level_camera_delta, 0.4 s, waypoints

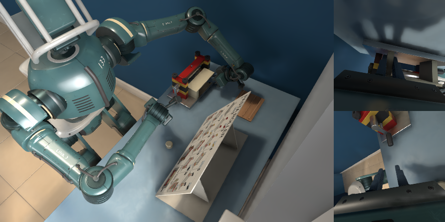R -91 849 645, -6 76 65, 68 50 -53, 32. L 148 909 871, -60 65 47, -62 0 -78, 15. Base. Camera 950, -5 80 60, 100 7 0

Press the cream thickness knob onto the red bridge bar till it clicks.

R500500500 L501502499500500500511 B500500500
